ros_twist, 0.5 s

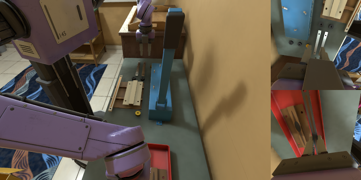R 551 -356 71, 0 0 -100, -96 -28 0, 15. L 366 240 139, 0 0 -100, -95 -30 0, 32. Base. Camera 624 -451 524, -32 67 -67, 92 40 -4

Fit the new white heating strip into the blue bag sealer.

right_twist: {linear: {x: 0.007, y: -0.015, z: -0.085}, angular: {x: 0.00, y: 0.00, z: 0.00}}
right_gripper: {position: 0.000}
left_twist: {linear: {x: -0.092, y: -0.192, z: -0.064}, angular: {x: 0.00, y: 0.00, z: -0.01}}
left_gripper: {position: 0.032}
cmd_vel: {linear: {x: 0.000, y: 0.000}, angular: {z: 0.000}}
